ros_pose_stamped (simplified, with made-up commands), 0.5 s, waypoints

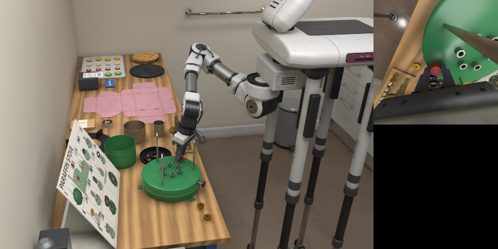R 572 26 865, 16 -13 -98, 64 77 0, 28. Base. Camera 802 1393 1768, -16 -86 -48, -98 18 1
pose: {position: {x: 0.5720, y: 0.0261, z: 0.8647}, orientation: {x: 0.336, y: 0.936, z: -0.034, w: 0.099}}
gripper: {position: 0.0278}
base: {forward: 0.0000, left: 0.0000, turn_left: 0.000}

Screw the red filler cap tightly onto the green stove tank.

pose: {position: {x: 0.5730, y: 0.0277, z: 0.8627}, orientation: {x: 0.492, y: 0.865, z: -0.050, w: 0.092}}
gripper: {position: 0.0015}
base: {forward: -0.0001, left: 0.0001, turn_left: 0.000}
